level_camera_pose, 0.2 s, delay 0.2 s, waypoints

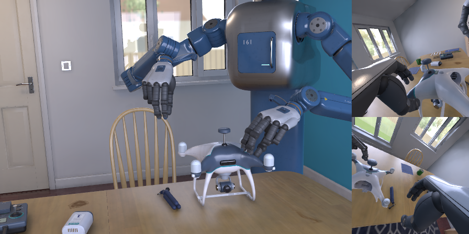R -49 239 1402, 0 100 -1, -28 -1 -96, 60, tips 21 26 176, 33 107 178, 9 108 178, -14 57 93, -30 55 84. L 246 346 1204, -51 85 -13, 53 43 73, 62, tips 21 -25 177, 34 -109 178, 9 -107 178, -14 -59 88, -32 -58 80. Camera 1283, -1 18 98, 100 4 0
R488560601500600499472499404060t500500500i500500500m500500500r500500500l500500500 L562586551449585487553543573062t500500500i500500500m500500500r500500500l500500500

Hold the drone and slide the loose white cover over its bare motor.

R488560601499600500472499404060 L568570552449585487553543573075t500507500i500494500m500493500r500500503l501500503
